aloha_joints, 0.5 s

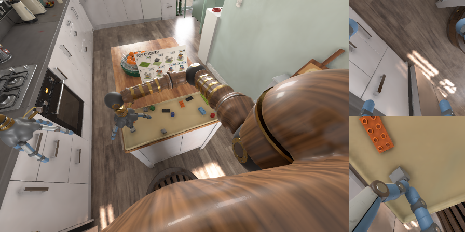R joints 18 72 -98 109 -110 88 81, 525 85 63, 0 1 -100, -98 -19 0, 0, tips 0 -7 179, 131 0 168, 0 8 179, -131 0 169. L joints 75 106 -112 110 99 -64 120, 579 504 162, 0 0 -100, 0 -100 0, 195, tips 0 110 179, 110 0 179, 0 -110 179, -110 0 179. Torso joints 436. Camera 100 -24 765, 48 -22 -85, -42 -91 0
[1.313, 1.850, -1.955, 1.920, 1.719, -1.122, 2.090, 1.00, 0.000, 0.110, 0.179, 0.110, 0.000, 0.179, 0.000, -0.110, 0.179, -0.110, 0.000, 0.179, 0.316, 1.258, -1.703, 1.899, -1.913, 1.544, 1.419, 0.00, 0.000, -0.007, 0.179, 0.131, 0.000, 0.168, 0.000, 0.008, 0.179, -0.131, 0.000, 0.169, 0.436]

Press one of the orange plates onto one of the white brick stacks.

[1.313, 1.849, -1.956, 1.918, 1.718, -1.122, 2.089, 1.00, 0.000, 0.110, 0.179, 0.110, 0.000, 0.179, 0.000, -0.110, 0.179, -0.110, 0.000, 0.179, 0.528, 1.264, -1.771, 2.137, -1.937, 1.569, 1.437, 0.00, 0.000, -0.004, 0.177, 0.131, 0.000, 0.168, 0.000, 0.003, 0.176, -0.131, 0.000, 0.169, 0.436]
